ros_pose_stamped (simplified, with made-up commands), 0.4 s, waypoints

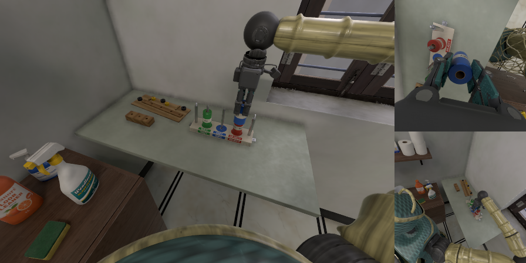R 548 -290 1144, 0 0 -100, -82 57 0, 42. Base. Head -13 44. Camera 130 -20 1464, 71 -17 -69, -23 -97 0
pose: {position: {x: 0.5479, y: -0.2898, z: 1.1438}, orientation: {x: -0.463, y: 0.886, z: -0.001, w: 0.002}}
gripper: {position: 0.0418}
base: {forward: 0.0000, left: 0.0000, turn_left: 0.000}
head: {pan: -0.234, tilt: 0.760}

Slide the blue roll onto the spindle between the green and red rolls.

pose: {position: {x: 0.5482, y: -0.2898, z: 1.1440}, orientation: {x: -0.463, y: 0.886, z: -0.001, w: 0.002}}
gripper: {position: 0.0398}
base: {forward: 0.0963, left: 0.0005, turn_left: 0.011}
